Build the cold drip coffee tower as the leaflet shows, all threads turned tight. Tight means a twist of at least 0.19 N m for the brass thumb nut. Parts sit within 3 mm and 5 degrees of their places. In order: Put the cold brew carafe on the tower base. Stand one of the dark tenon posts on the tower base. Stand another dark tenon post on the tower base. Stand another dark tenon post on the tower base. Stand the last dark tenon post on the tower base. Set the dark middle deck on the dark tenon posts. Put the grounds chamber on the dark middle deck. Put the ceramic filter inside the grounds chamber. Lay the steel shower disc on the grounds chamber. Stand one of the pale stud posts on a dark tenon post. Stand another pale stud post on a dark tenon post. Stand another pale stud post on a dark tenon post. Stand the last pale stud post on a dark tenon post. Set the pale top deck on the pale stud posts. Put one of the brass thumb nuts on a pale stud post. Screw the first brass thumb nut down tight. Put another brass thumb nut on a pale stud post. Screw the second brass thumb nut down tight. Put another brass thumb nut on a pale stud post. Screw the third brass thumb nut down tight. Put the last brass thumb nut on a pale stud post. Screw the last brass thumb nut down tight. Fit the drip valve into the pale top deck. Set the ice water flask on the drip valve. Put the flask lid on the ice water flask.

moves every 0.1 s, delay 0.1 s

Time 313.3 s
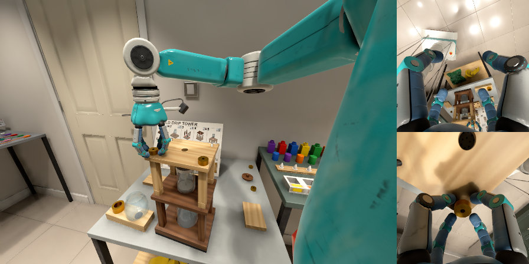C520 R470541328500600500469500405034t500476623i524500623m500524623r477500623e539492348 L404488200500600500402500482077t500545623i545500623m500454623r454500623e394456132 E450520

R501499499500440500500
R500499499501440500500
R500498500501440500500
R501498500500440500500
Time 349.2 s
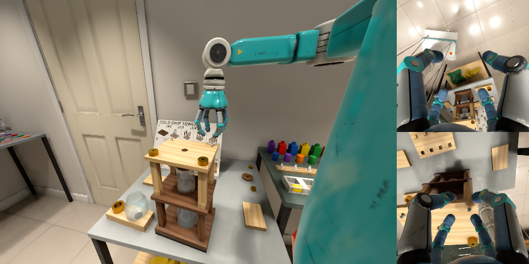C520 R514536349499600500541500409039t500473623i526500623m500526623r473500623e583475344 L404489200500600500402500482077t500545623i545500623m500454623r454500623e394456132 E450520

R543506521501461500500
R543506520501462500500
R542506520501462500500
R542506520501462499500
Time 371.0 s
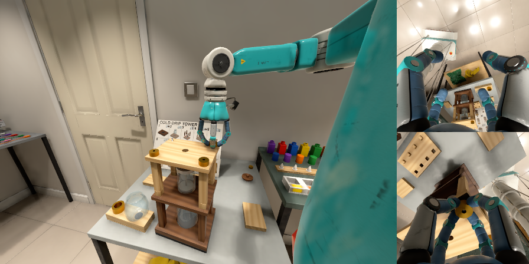C520 R512542340500600500476500403018t500485622i517500622m500517623r485500623e584479344 L404489200500600500402500482077t500545623i545500623m500454623r454500623e394456132 E450520

R501498499500535501500i464501472m501464472r535501471e499496500
R501498499500513500500i464501472m501464472r535501471
Ri464501472m501464472r535501471
Ri464501472m501464472r535501471
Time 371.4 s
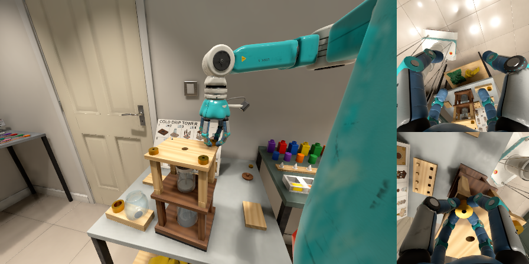C520 R512540340500600500439500421018t500485622i517500622m500517623r485500623e584477344 L404488200500600500402500482077t500545623i545500623m500454623r454500623e394455132 E450520

Rt500519488i471501481m501471481r528501480
Rt500507497i489500495m501489495r511500495
Rt500499500i501500500m500501500r499500500
Rt500498500i502500500m500502500r498500500
Rt500497500i503500500m500503500r497500500
Rt500496500i503500500m500503500r497500500
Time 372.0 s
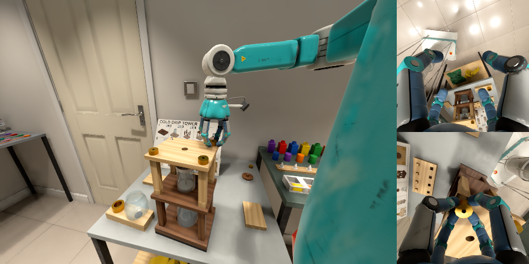C520 R512540340500600500439500421024t500483623i519500623m500520623r482500623e583478344 L404488200500600500402500482077t500545623i545500623m500454623r454500623e394455132 E450520

Rt500495500i505500500m500504500r494500500
Ri503500500m500503500
Rt500497500
hold
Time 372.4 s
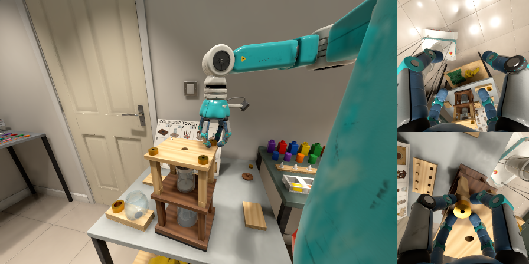C520 R512540340500600500439500421032t500478623i523500623m500523623r477500623e583477344 L404488200500600500402500482077t500545623i545500623m500454623r454500623e394455132 E450520

R500499500500496500500
R500499500500476500500
R501499500500454500500
R501499500501444500500
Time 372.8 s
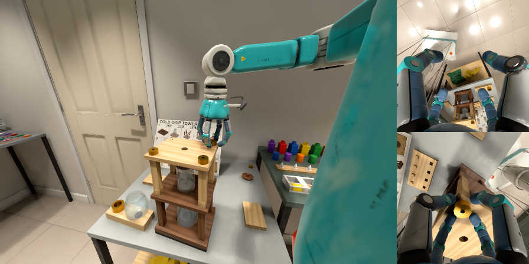C520 R512540340500600500459500409034t500477623i523500623m500524623r476500623e583478344 L404488200500600500402500482077t500545623i545500623m500454623r454500623e394455132 E450520

R501499499501441500500
R500498499501441500500
R500498500501441500500
R501499500501441500500
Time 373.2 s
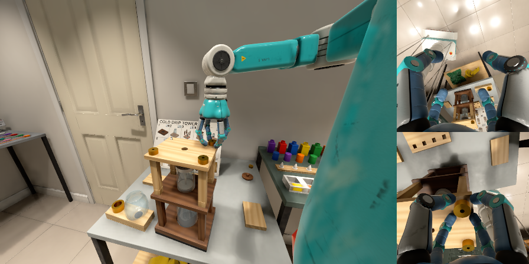C520 R512540340500600500544500410034t500477623i523500623m500524623r476500623e583477344 L404488200500600500402500482077t500545623i545500623m500454623r454500623e394455132 E450520

R501499500500442500500
R501499499500442500500
R500499499501441500500
R500499499501441500500
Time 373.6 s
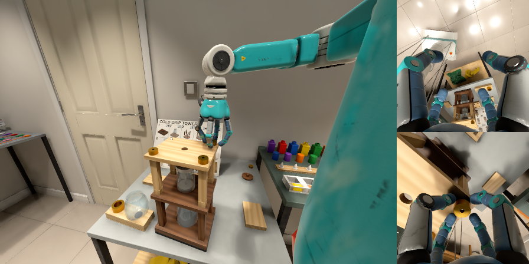C520 R512540340500600500597500475034t500477623i523500623m500524623r476500623e584477344 L404488200500600500402500482077t500545623i545500623m500454623r454500623e394455132 E450520

R501499500501441500500e499496500
R501499500501442500500
R500498500501441500500
R500499499500441500500
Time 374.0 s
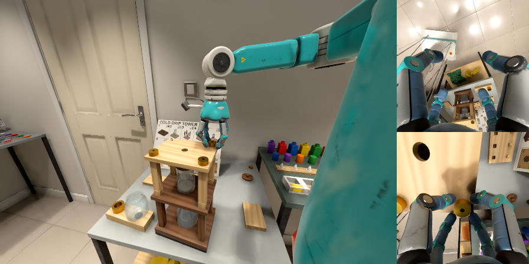C520 R512541340500600500581500558034t500477623i523500623m500524623r476500623e583477344 L404489200500600500402500482077t500545623i545500623m500454623r454500623e394456132 E450520

R500499500500441500500
R501499500501441500500
R501498500501441500500
R501498499501441500500
